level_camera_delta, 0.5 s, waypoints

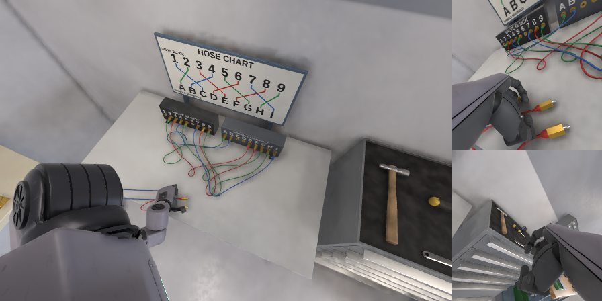R 371 600 -205, 49 87 11, 64 -45 62, 12, tips 16 27 109, 23 66 110, 5 44 74, -11 40 66, -27 37 59. L -232 887 216, 8 100 2, 23 0 -97, 12, tips 15 -27 109, 23 -66 110, 5 -44 74, -11 -40 66, -27 -38 59. Base. Head 59 62. Camera 896, 0 88 47, 100 0 0

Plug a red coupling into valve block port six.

R500500500500501500501t500500500i501500500m500500499r500500500l500500499 L515510501501500500501t500500500i500500500m500500500r500500500l500500500 B500500500 E499500
